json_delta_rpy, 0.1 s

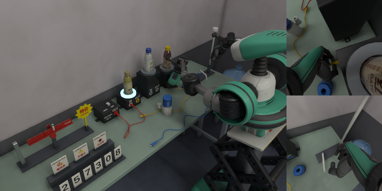R 500 -324 177, 17 42 -89, 61 -76 -24, 15, tips 18 26 106, 17 68 108, 7 43 74, -10 41 66, -22 39 60. L 626 -68 28, 30 -40 -87, 13 -88 45, 1, tips 17 -35 106, 19 -56 107, 7 -44 64, -10 -43 57, -22 -41 52. Base. Camera -327 1088 1012, 60 -55 -58, -68 -73 -1

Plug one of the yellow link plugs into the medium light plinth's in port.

{"left": {"position": {"x": 1.5, "y": -0.7, "z": -0.4}, "grip": 0.00}}
